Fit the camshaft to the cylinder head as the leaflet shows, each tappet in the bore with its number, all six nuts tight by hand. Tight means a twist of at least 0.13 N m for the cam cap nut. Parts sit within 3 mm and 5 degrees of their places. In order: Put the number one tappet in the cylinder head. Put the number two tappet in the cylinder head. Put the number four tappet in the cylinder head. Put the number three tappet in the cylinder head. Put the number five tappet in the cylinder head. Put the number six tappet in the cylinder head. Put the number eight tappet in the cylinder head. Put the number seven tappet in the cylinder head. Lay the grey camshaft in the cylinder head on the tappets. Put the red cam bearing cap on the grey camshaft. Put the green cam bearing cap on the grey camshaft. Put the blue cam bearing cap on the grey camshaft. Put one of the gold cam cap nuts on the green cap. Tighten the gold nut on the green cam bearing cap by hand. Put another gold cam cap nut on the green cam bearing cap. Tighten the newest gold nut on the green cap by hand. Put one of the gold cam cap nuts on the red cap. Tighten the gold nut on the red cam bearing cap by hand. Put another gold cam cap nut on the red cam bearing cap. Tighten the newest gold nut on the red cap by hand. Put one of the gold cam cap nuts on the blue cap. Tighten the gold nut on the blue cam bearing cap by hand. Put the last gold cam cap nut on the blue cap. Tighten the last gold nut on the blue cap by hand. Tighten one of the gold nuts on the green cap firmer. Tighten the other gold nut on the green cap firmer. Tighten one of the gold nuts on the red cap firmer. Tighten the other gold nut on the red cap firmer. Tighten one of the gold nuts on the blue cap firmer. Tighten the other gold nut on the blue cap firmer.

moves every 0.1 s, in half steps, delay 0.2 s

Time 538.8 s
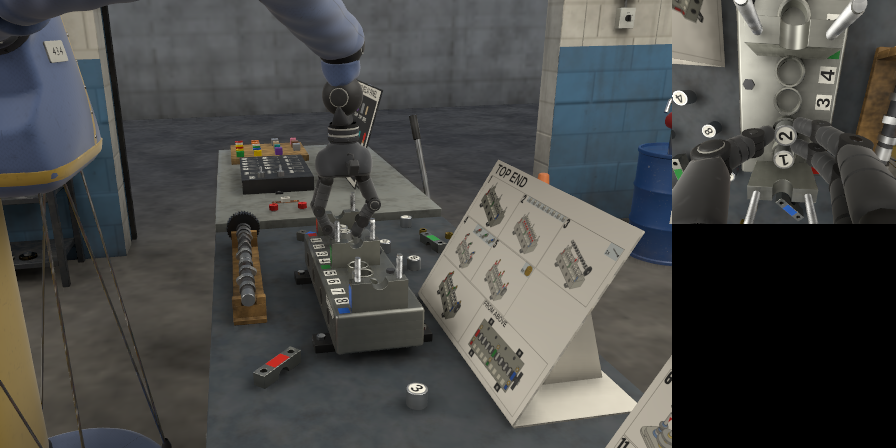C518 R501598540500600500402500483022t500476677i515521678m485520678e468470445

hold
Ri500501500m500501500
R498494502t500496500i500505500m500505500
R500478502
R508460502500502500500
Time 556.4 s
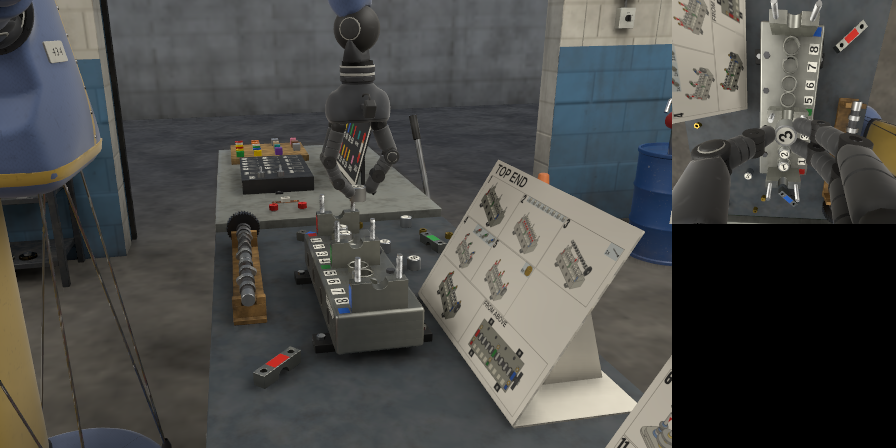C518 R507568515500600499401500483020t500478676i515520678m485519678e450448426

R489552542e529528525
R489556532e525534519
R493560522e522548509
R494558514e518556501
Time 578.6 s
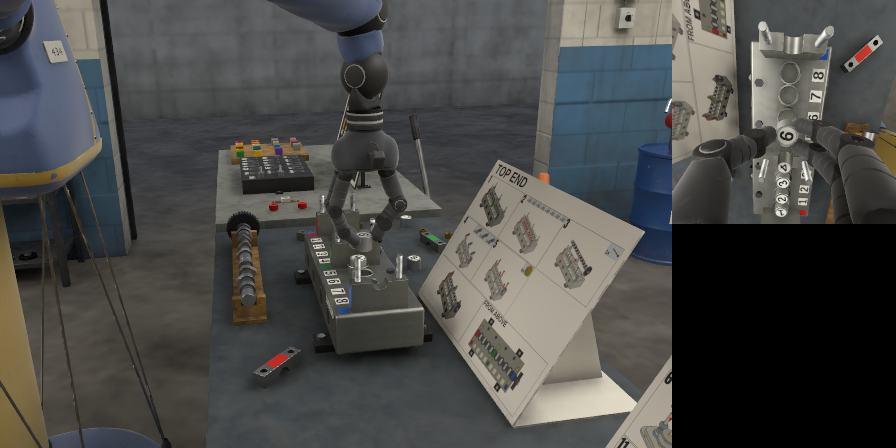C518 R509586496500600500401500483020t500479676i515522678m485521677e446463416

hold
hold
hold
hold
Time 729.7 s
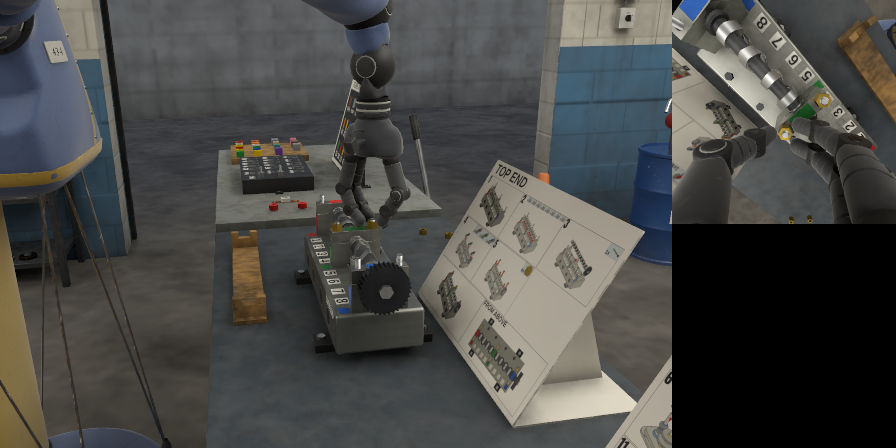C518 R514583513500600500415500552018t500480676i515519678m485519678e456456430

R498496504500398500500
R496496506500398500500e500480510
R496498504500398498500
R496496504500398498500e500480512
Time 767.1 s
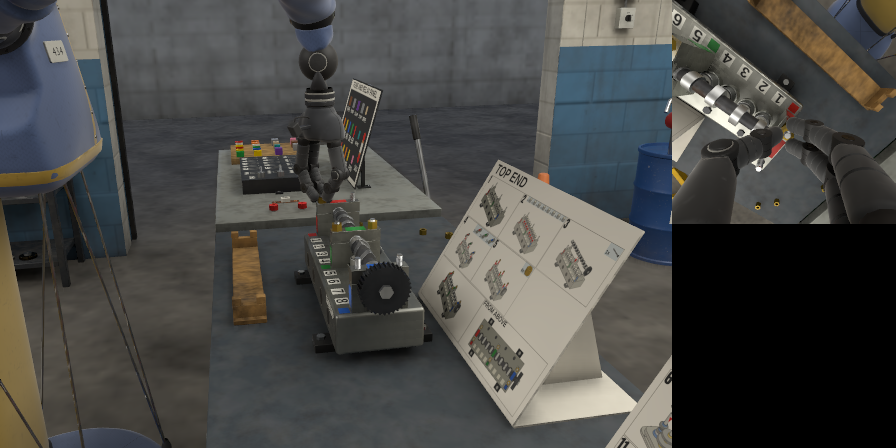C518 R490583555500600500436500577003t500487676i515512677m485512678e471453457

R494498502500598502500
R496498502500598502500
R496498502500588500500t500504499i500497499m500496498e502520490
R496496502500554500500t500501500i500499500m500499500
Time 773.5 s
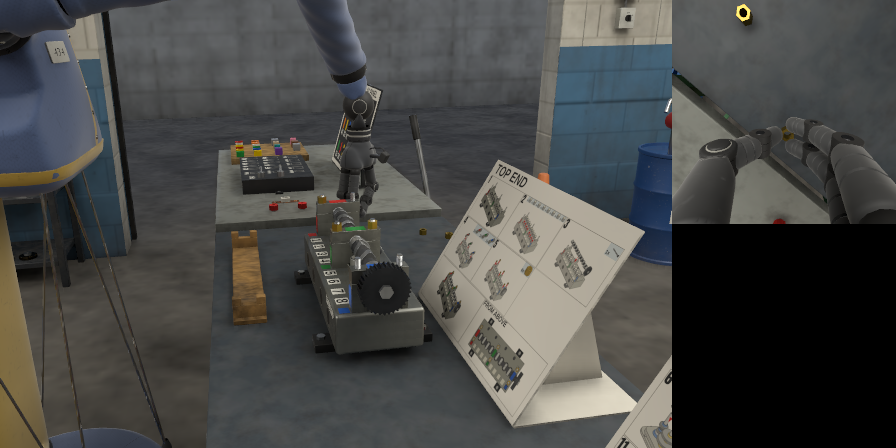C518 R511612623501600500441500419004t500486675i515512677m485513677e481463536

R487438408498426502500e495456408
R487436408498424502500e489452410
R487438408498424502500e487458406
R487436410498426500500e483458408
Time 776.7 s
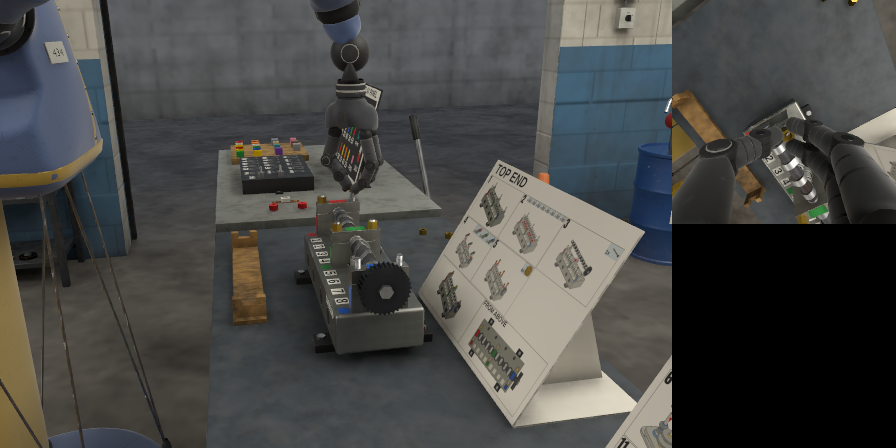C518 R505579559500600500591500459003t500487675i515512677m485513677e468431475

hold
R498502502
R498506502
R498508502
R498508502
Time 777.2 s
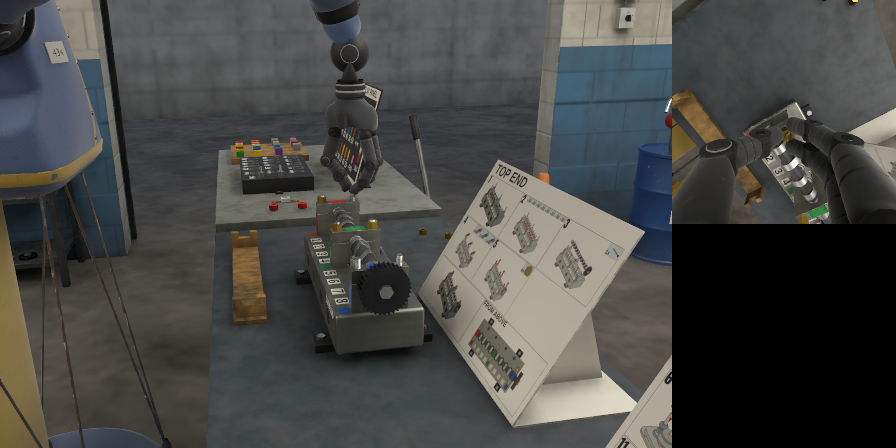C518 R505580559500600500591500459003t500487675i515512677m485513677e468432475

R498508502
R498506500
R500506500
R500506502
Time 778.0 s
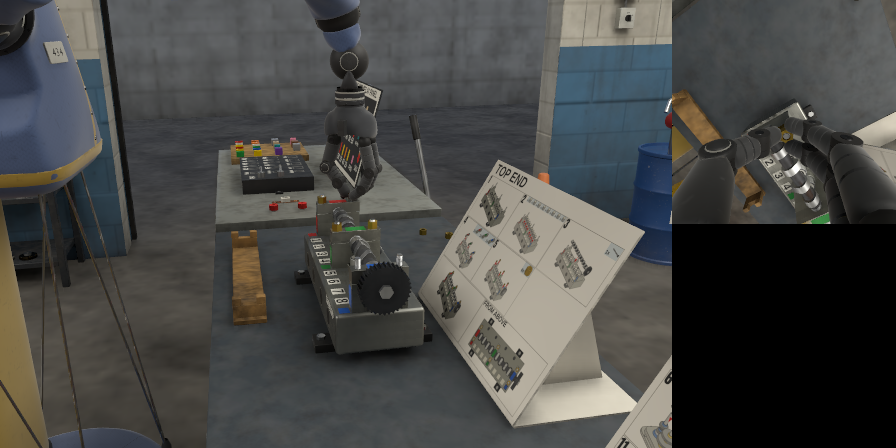C518 R505583559500600500591500459003t500485675i515510677m485511676e469434475

R498496504500542500500
R498494504500584500500
R500494504500602500500e507530480
R500494504500602500500
R500494504500602500500
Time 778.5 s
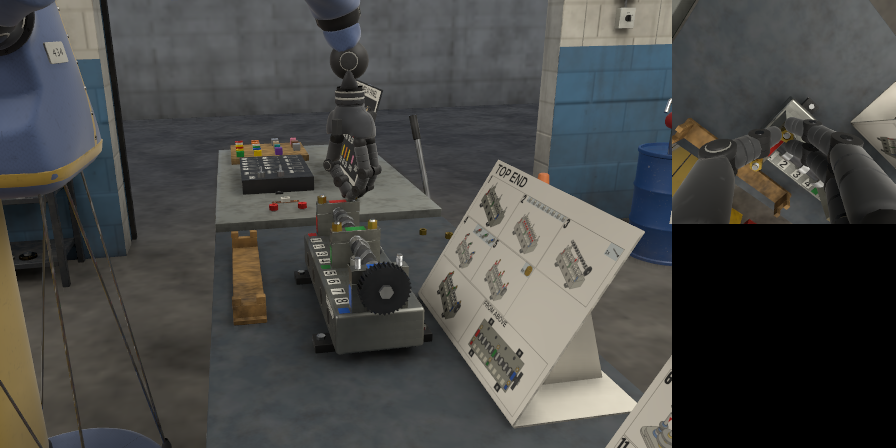C518 R505583559500600500569500428003t500485675i515510677m485512677e470437473

R500496502500602500500e507534482
R500496502500602500500
R500494502500604500500
R502496500500604500500e505530482
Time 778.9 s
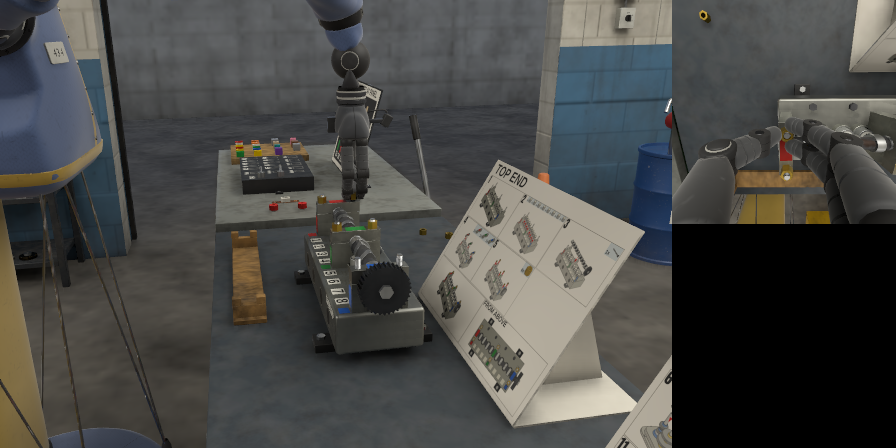C518 R505583560500600500501500400004t500486675i515510677m485512677e472443470

R500496500500602500500t500506498m500495498
R500496500500602500500
R500496498500602500500e504530484
R500496498500602500500
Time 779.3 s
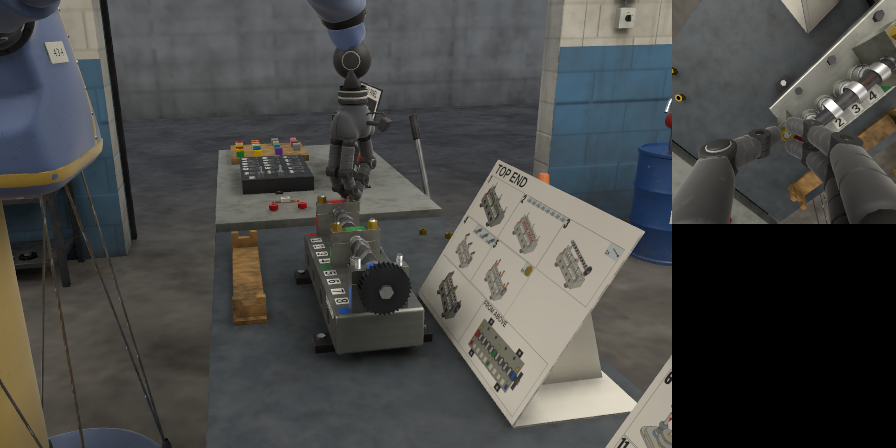C518 R506583559500600500432500426004t500486675i515511677m485513677e473449467

R498496498500602500500
R498496498500600500500e502524484
R498496498500598500500
R498494498500598500500
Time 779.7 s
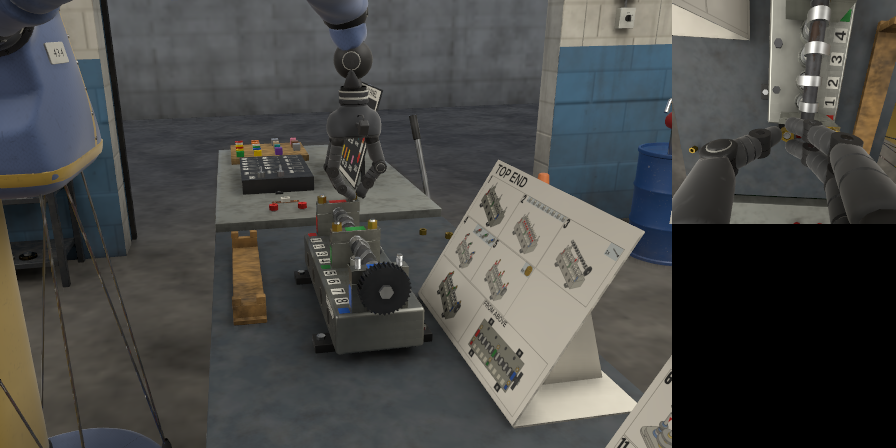C518 R506583559500600500400500492003t500486676i515511677m485513677e473456463

R498496498500598500500e502526486
R496496498500598500500
R496494500500598500500
R496496500500598500500e502524490
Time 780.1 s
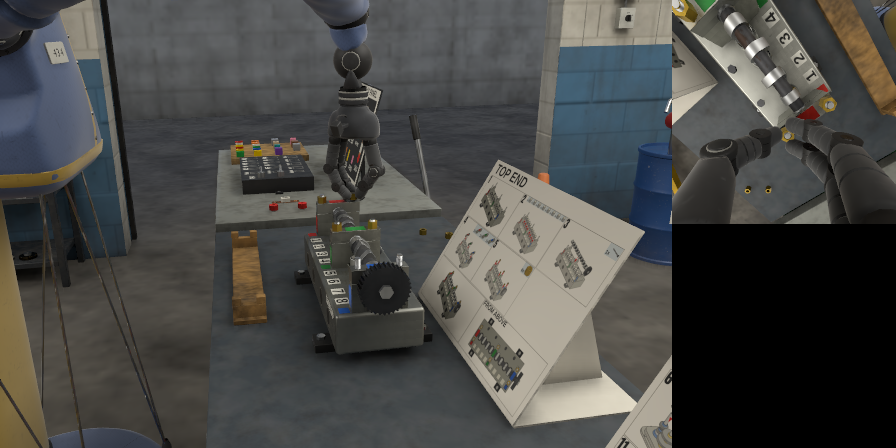C518 R506583558500600500420500560003t500487675i515511677m485513677e474460461

R496496500500598500500
R496494500500598500500t500504499i500495498m500493498
R496496502500598500500e502522494
R496496502500598500500
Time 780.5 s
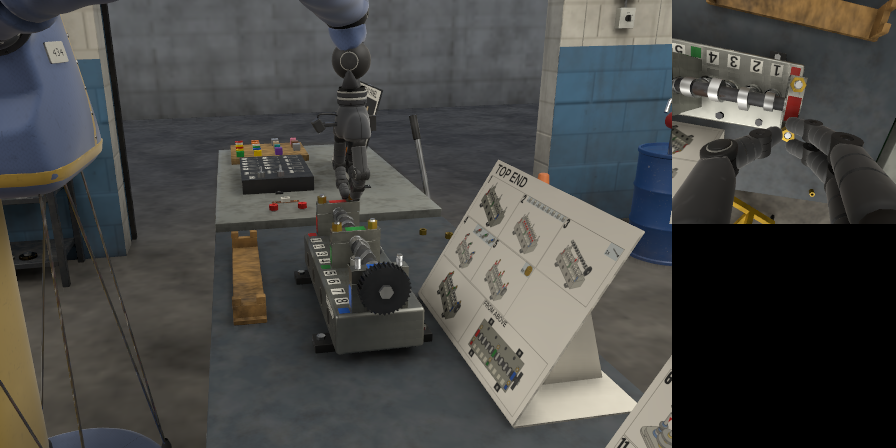C518 R505583558500600500479500598004t500487675i515511677m485513677e474465459

R496494502500598500500t500505498i500494497
R498496502500598500500i500494498e500518490
R498496502502598500500m500493497
R498494502500596498500i500495498
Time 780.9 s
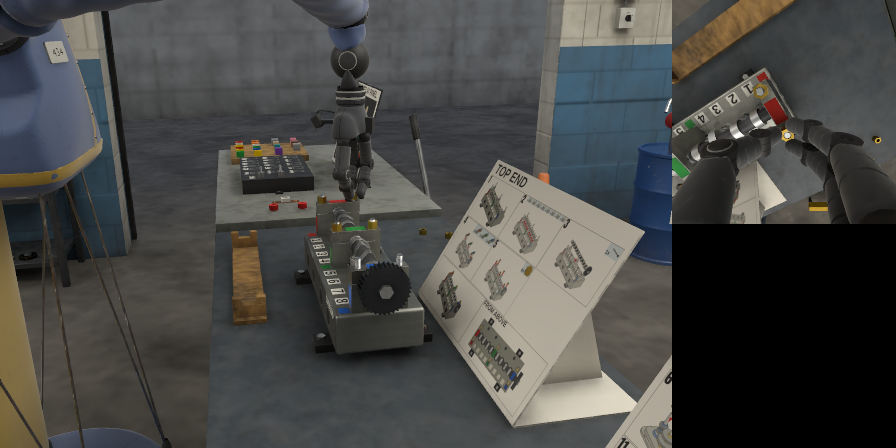C518 R505583558500600500549501587003t500486676i515511677m485513678e474470458

R498496502500592500500e500492502
R498496504500584500500t500504498i500496498m500496498e498472504
R500492502500554500500t500502500i500499500m500499500e498476504
Rt500499500i500501500m500501500e498482502
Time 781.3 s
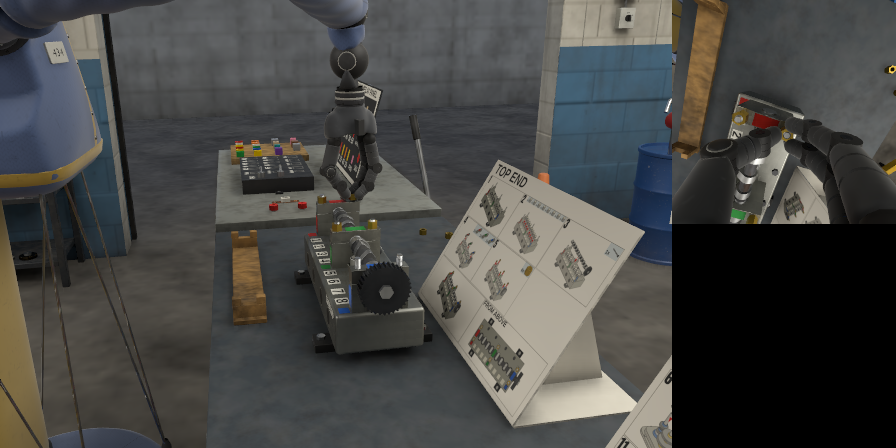C518 R504583559500600500593500537003t500486676i515510677m485511677e475471458

R500492500t500498500i500503500m500503500
Rt500498499i500504500m500504500
Rt500497499i500505500m500505500
Rt500496500i500507500m500505500
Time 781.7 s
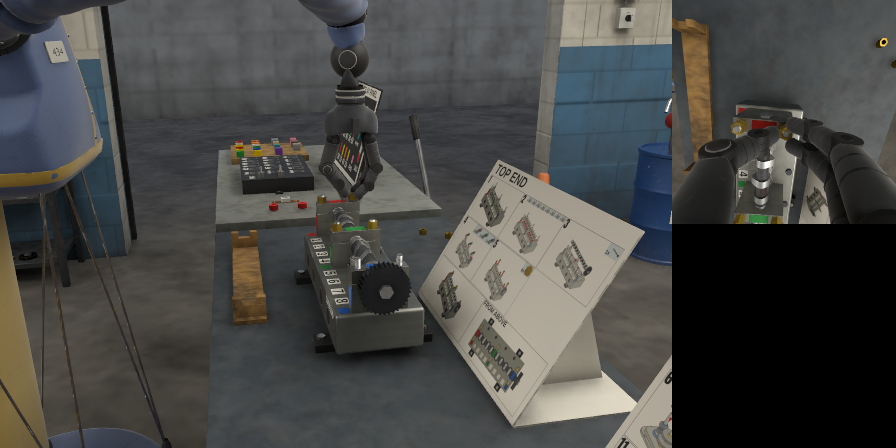C518 R505582559500600500598500521007t500483676i515512678m485513677e474466459

Ri500507500
R498498502500494498500m500503501
R498496502500460498500i500502501
R498496500500424500500i500500501e498488502
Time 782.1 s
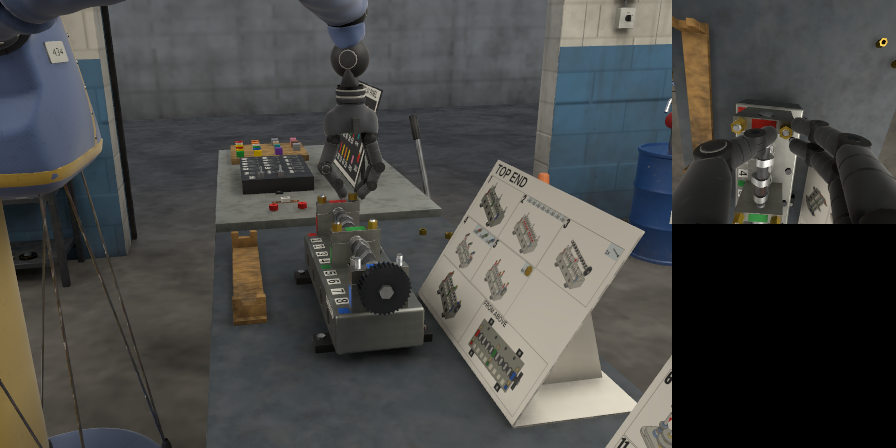C518 R505582558500600500598500522017t500480676i515519678m485518677e474466459

R498496500498406500500i500499500
R498496500498404500500e498480504
R498496500500404500500
R498496500500404500500e496480504
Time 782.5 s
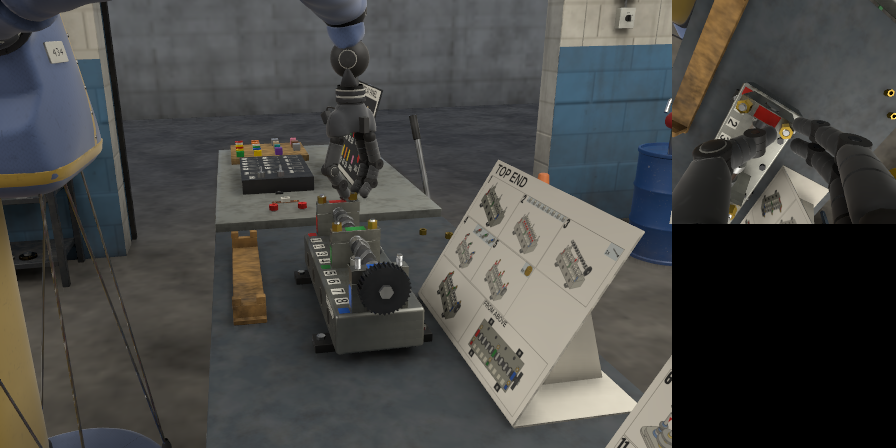C518 R505582558500600500572500569018t500479676i515520678m485520678e474464459

R498498500500404498500
R500498502500402498500e498482508
R500498502498402500500
R500498504498402500500e500480514
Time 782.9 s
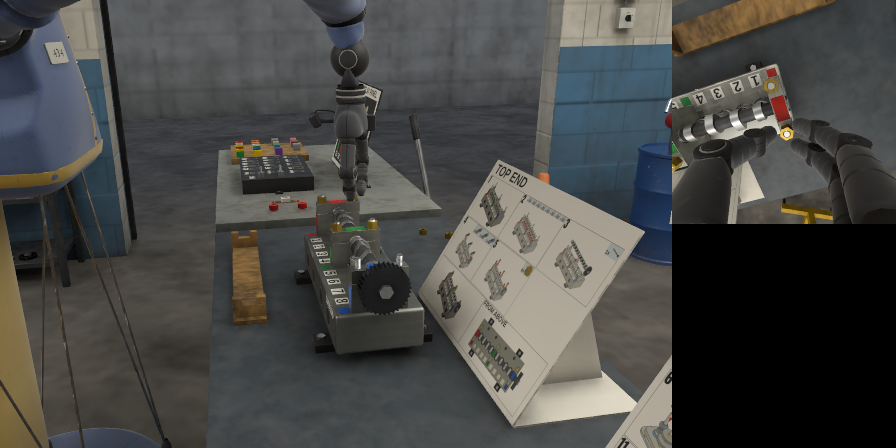C518 R505582558500600500510500599018t500479676i515520678m485520678e473459460

R500496504500402500500
R500496502500402498500e496476510
R500498504500400498500
R498496504498398498500
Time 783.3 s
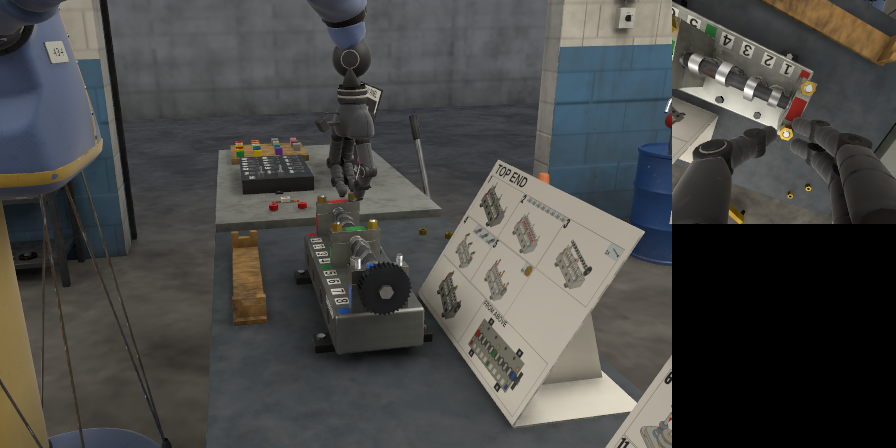C518 R506582558500600500442500581018t500479676i515520678m485520678e473454462

R498496504498398500500e498476516
R498496504498398500500
R498496506500398500500e496474516
R496498506500398498500
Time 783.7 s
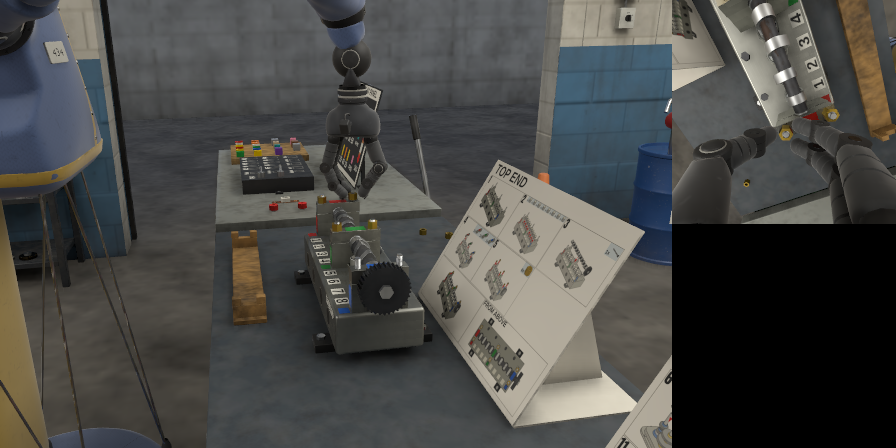C518 R506582558500600500402500520018t500479676i515520678m485520678e472448466

R496498504500398498500e497476518
R496498504500398500500
R496496504500400500500e495474518
R496496504500398498500
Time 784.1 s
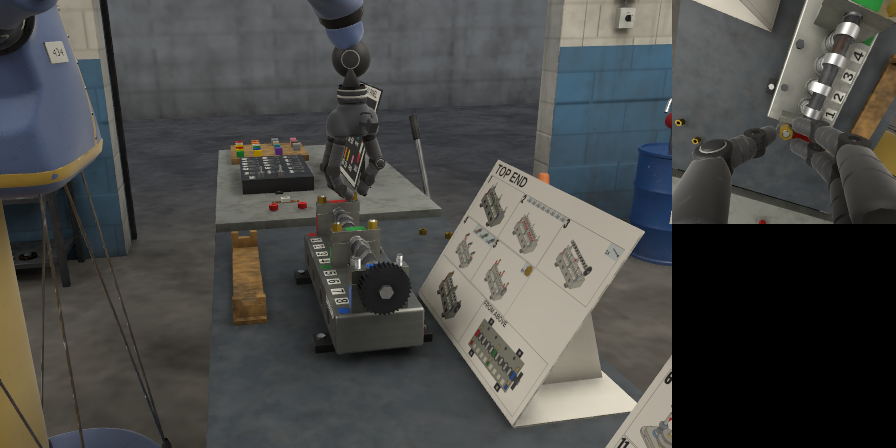C518 R506582559500600500415500448018t500479676i515520678m485520678e471442469

R494496504500398498500
R496496502498398500500e495472522
R496498500498398500500
R496498502500398500500e495472524
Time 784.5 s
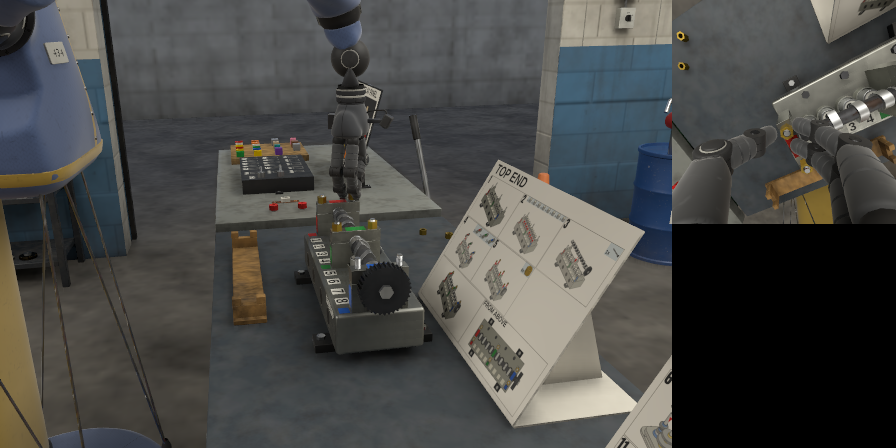C518 R505582559500600500473500404018t500479676i515520678m485520678e470436473

R494496502500400500500
R494496500500400498500
R494498502500420498500t500504500i500496500m500494500
R496500502500460500500e502504502
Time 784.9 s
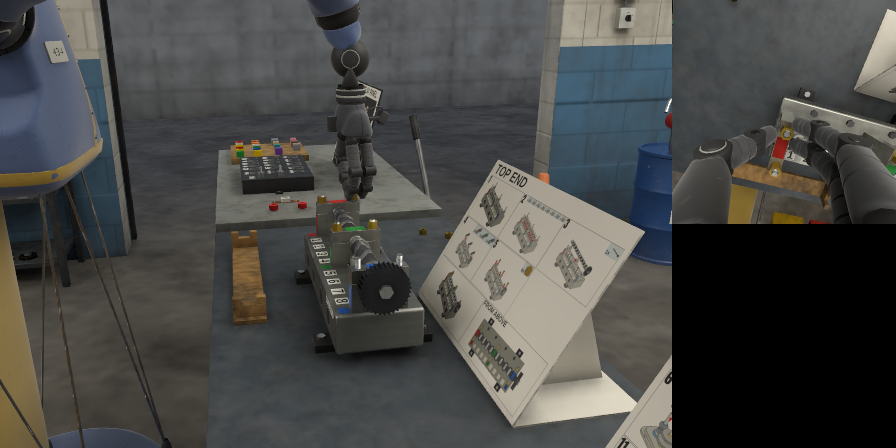C518 R505582559500600500546500411018t500479676i515520678m485520678e468429479

Rt500504500i500496500
R498500500t500504500i500495500m500499499
Rt500501500i500499500m500498499
Rt500503499i500498499m500496499
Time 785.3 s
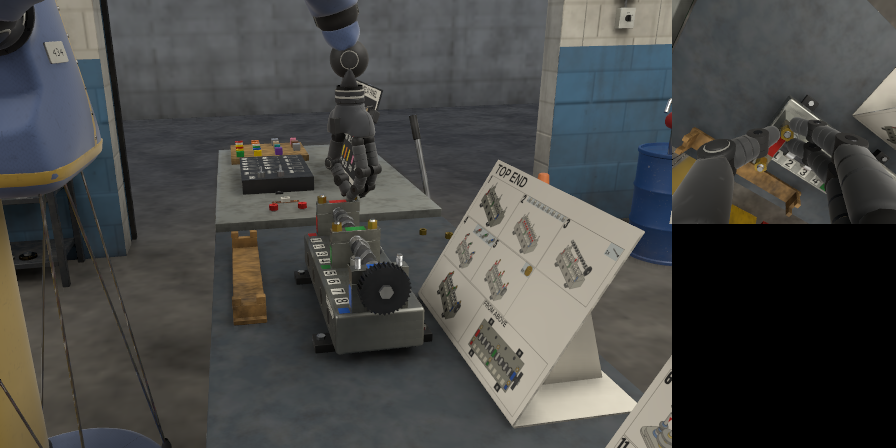C518 R505582559500600500568500426010t500483676i515516678m485515678e467427480

Rm500496499
hold
Rt500504499i500497499m500495499
R496498502
Ri500496499
Rt500504498m500495498
Ri500495499
Rt500505498m500494498
R496496502500506500500e506520486
R498496504500540500500i500495498m500494498e515552462
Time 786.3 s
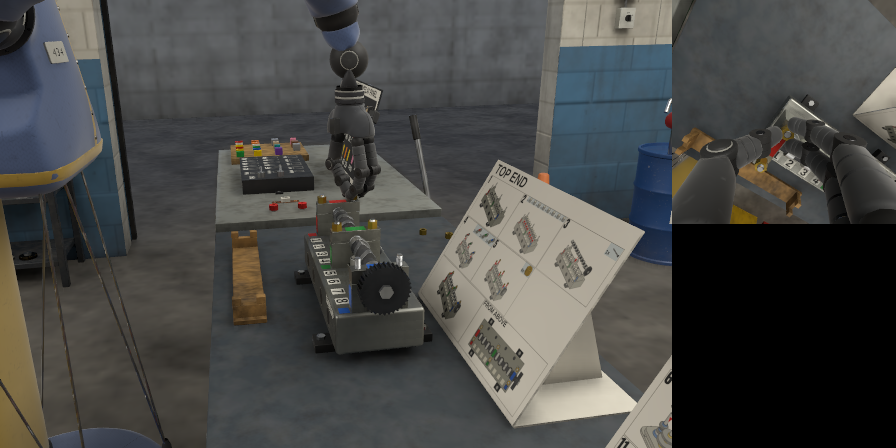C518 R505583559500600500568500426005t500486676i515514678m485512678e468427480

R500498504500576500500t500505498
R502498502500598500500m500493497
R500496502500604500500
R500498502500604500500m500494498
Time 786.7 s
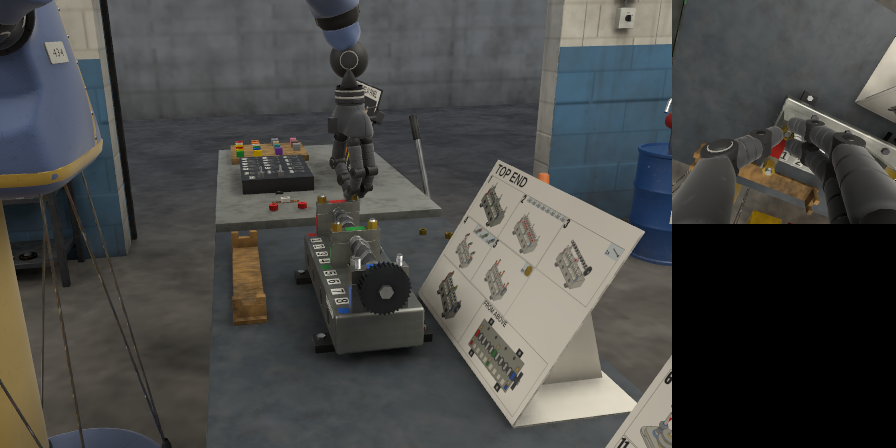C518 R505583559500600500545500411004t500487675i515513678m485512678e469434475

R502496502500604500500e509538482
R500496500500602500500
R500498500500600500500e506528484
R500498498500600500500
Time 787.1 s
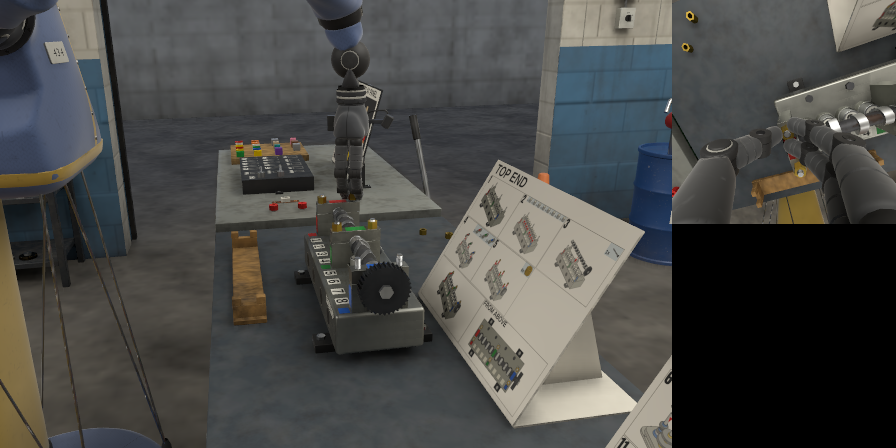C518 R506582560500600500471500404003t500487676i515513677m485511678e471442470

R500498498500600500500
R500498498500600500500e506532484
R498498498500598500500
R498498498500596500500
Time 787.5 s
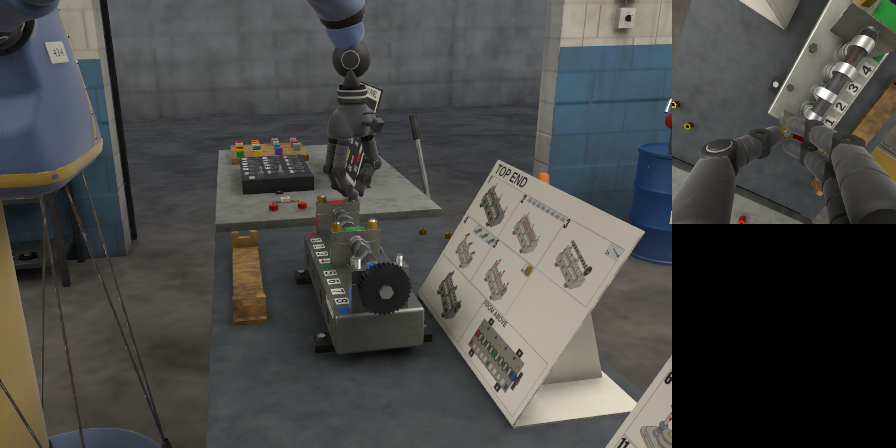C518 R506583559500600500414500449003t500486676i515512677m485510678e472448466

R498498496500594500500e504528488
R498498498500592500500e500506492
R496498498500594500500
R496498498500598502500e502518490
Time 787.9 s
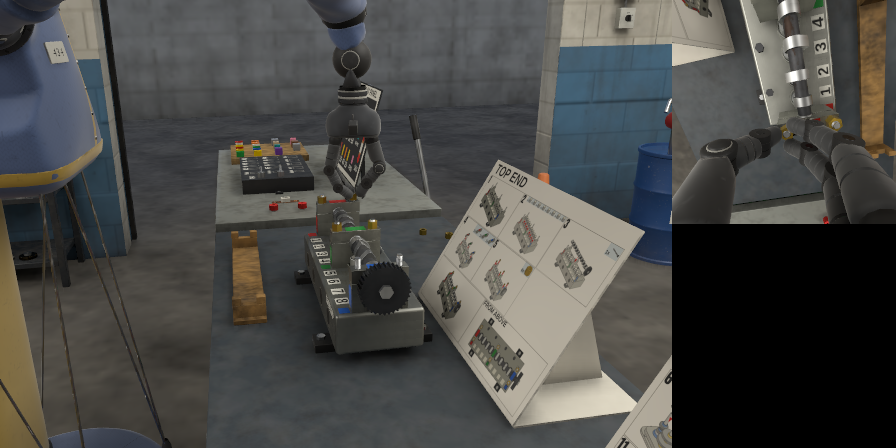C518 R506583559500600500401500517003t500486676i515512677m485510678e473453463

R494498496502598502500
R494498498500598500500
R494498498500598500500e504528492
R494498500500600500500
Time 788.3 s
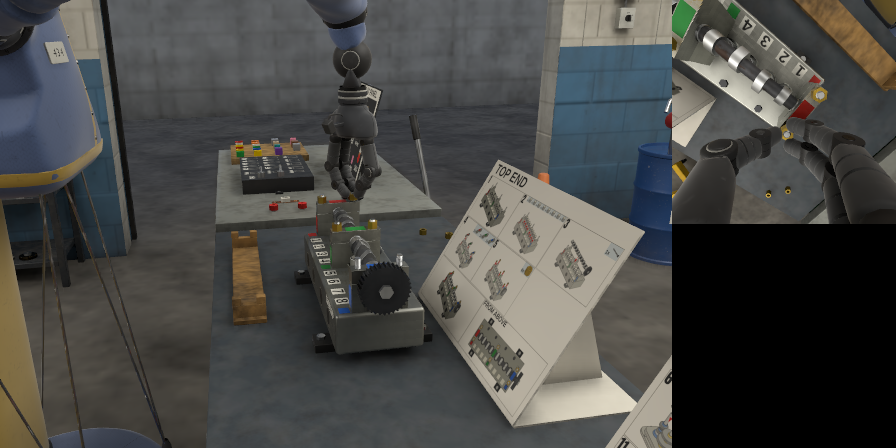C518 R506583558500600500436500577003t500486676i515512677m485511678e473456462

R492498500500600500500e502524488
R494498500500598500500e502522490
R494498502500598500500m500494497
R494498502500598502500e504526496
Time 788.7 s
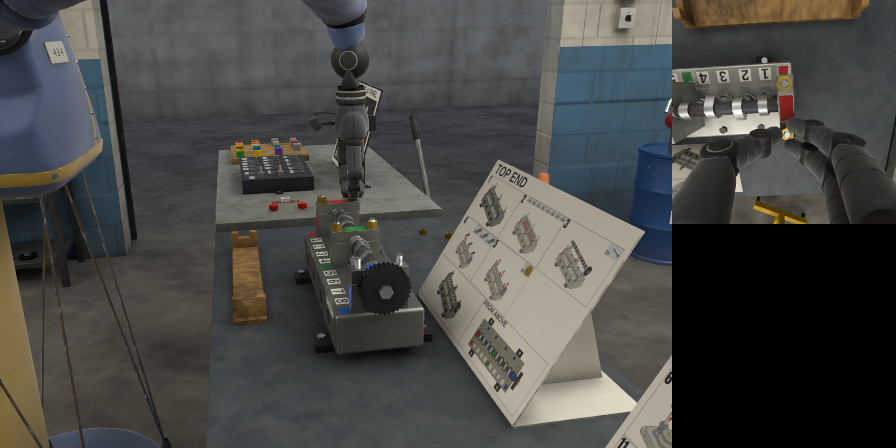C518 R505583558501600500504500600003t500487675i515512677m485511678e473461460

R494498504502598500500i500496499
R494498504502600500500e502526494
R496498504500600500500
R496498504500598500500e502520496
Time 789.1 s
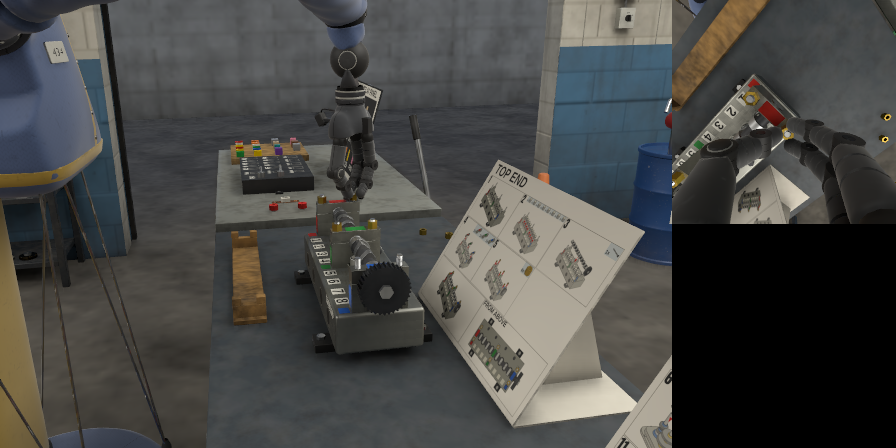C518 R505583558500600500569500573002t500487675i515512677m485511677e474466458

R498496504500574500500t500502499i500498499m500498499
R498494502500534500500t500500499i500501500m500501500e500494502
R500494502500508500500t500499500i500502500m500502500
Rt500497500i500504500m500504500
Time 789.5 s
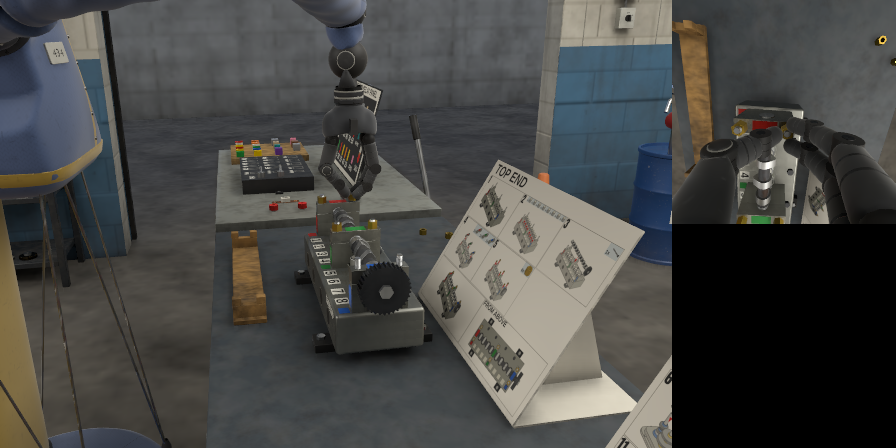C518 R504583559500600500599500515002t500487675i515512677m485510677e474469458

Rt500496500i500505500m500505500
Rt500496500i500505500
Ri500503500m500505500
R498498502500474500500t500498501i500502501m500504501e498492498
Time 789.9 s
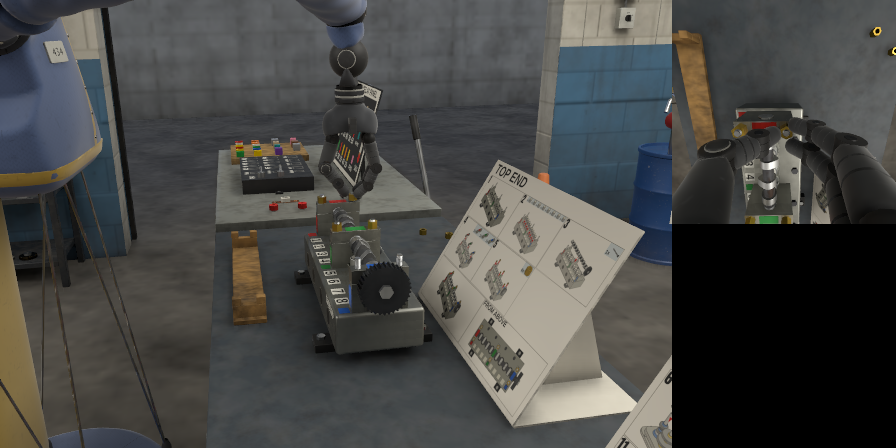C518 R504582558500600500599500511008t500484675i515515677m485514677e474468458

R498498500500436500500t500498501
R498496500500412500500t500498501e498484504
R498498500498404498500m500501500
R498498500498402498500e498480504
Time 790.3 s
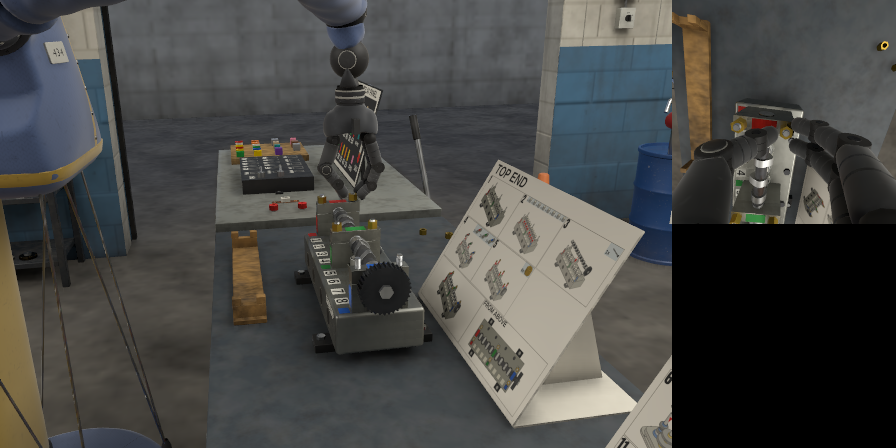C518 R505582558500600500595500532016t500481676i515519678m485518678e474466459

R500498500500402500500t500499500
R500496502500402500500e496478502
R500498502498402500500
R500496502498402500500
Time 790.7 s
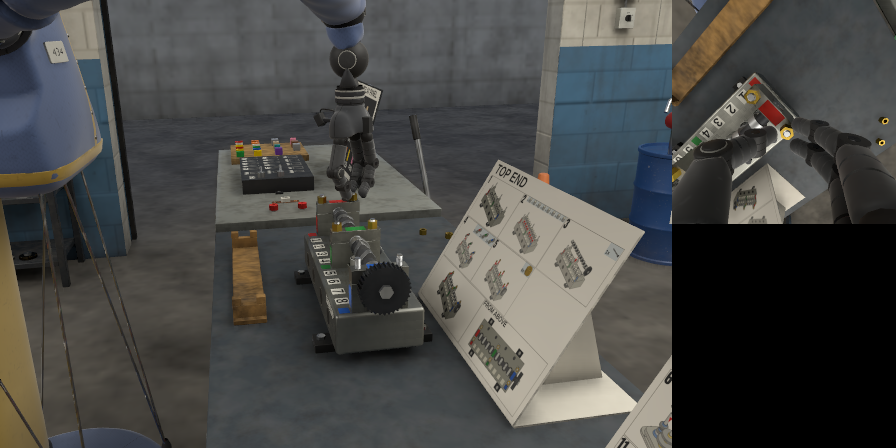C518 R505582558500600500551500586017t500480676i515519678m485519678e473461460

R500496502500402500500e498484508
R500496502500402498500
R500496504500402498500e498478512
R498498504498402500500
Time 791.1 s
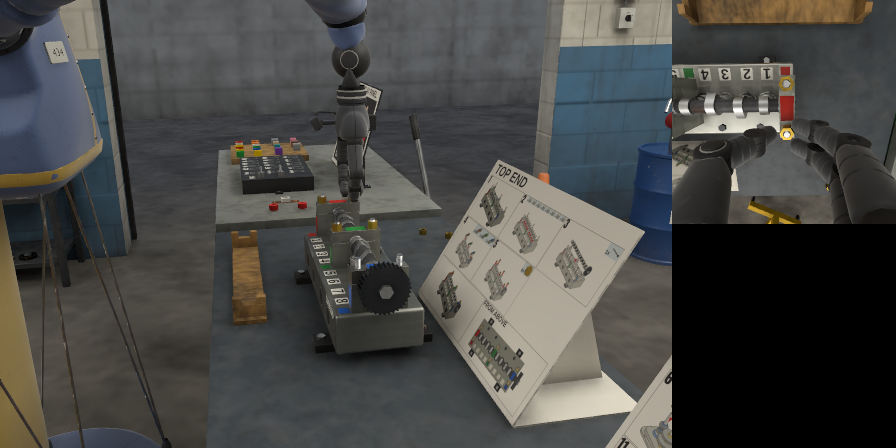C518 R505582558500600500481500598018t500479676i515519678m485519678e473457462

R498498504498402500500e498478512
R498496504500402498500
R498496504500402498500e496476512
R498498504500400500500
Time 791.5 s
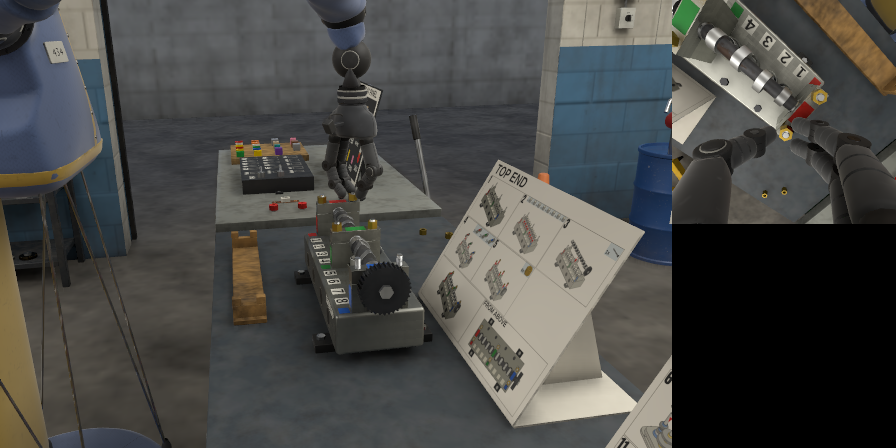C518 R506583558500600500421500562018t500479676i515519678m485519678e473451464

R498496506500398500500e497474518
R498498504500398500500
R496496504498398498500
R496496504500396498500e497474518
